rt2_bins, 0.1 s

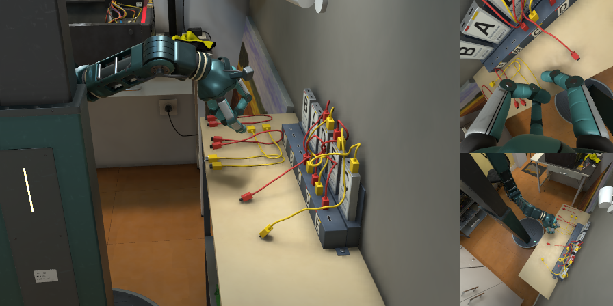R -11 -432 147, 2 -48 -88, -35 82 -45, 21, tips 0 15 119, 16 9 152, -19 11 152. Base. Camera -1134 -285 688, 87 -9 -48, -11 -99 0

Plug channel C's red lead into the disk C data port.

0 128 128 128 128 128 128 220 128 128 128 128 128 128 128 128 128 118 128 128
